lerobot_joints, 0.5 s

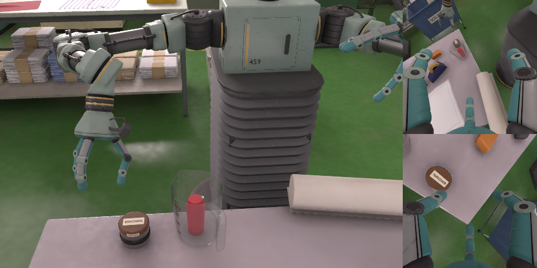R joints 76 76 -69 110 -140 93 -101, 516 -471 170, 48 -12 -87, 22 -94 25, 96, tips 0 -56 147, 48 28 147, -49 29 147. L joints 85 35 -41 92 -98 115 -150, 469 89 399, -12 -77 -62, -99 6 11, 142, tips 0 82 147, 71 -41 147, -71 -41 147. Torso joints 211. Camera 1167 -278 677, -85 5 -53, 7 100 -1
{"right_j1.pos": 76.4, "right_j2.pos": 76.5, "right_j3.pos": -69.4, "right_j4.pos": 109.8, "right_j5.pos": -139.9, "right_j6.pos": 92.8, "right_j7.pos": -100.7, "right_grip.pos": 68, "right_thumb_x.pos": 0.0, "right_thumb_y.pos": -56.1, "right_thumb_z.pos": 146.9, "right_index_x.pos": 47.8, "right_index_y.pos": 27.7, "right_index_z.pos": 146.9, "right_middle_x.pos": -49.3, "right_middle_y.pos": 28.8, "right_middle_z.pos": 147.0, "left_j1.pos": 84.7, "left_j2.pos": 35.2, "left_j3.pos": -41.1, "left_j4.pos": 91.9, "left_j5.pos": -98.1, "left_j6.pos": 114.7, "left_j7.pos": -150.0, "left_grip.pos": 100, "left_thumb_x.pos": 0.0, "left_thumb_y.pos": 82.0, "left_thumb_z.pos": 146.6, "left_index_x.pos": 71.1, "left_index_y.pos": -41.0, "left_index_z.pos": 146.5, "left_middle_x.pos": -71.1, "left_middle_y.pos": -41.1, "left_middle_z.pos": 146.5, "t1.pos": 210.9}

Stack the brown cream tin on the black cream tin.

{"right_j1.pos": 76.6, "right_j2.pos": 76.6, "right_j3.pos": -69.4, "right_j4.pos": 109.7, "right_j5.pos": -139.8, "right_j6.pos": 93.0, "right_j7.pos": -101.0, "right_grip.pos": 68, "right_thumb_x.pos": 0.0, "right_thumb_y.pos": -56.2, "right_thumb_z.pos": 146.9, "right_index_x.pos": 48.1, "right_index_y.pos": 27.9, "right_index_z.pos": 146.9, "right_middle_x.pos": -49.0, "right_middle_y.pos": 28.5, "right_middle_z.pos": 147.0, "left_j1.pos": 84.7, "left_j2.pos": 35.2, "left_j3.pos": -41.1, "left_j4.pos": 91.8, "left_j5.pos": -98.1, "left_j6.pos": 114.7, "left_j7.pos": -150.0, "left_grip.pos": 100, "left_thumb_x.pos": 0.0, "left_thumb_y.pos": 82.0, "left_thumb_z.pos": 146.6, "left_index_x.pos": 71.1, "left_index_y.pos": -41.0, "left_index_z.pos": 146.5, "left_middle_x.pos": -71.1, "left_middle_y.pos": -41.1, "left_middle_z.pos": 146.5, "t1.pos": 210.9}
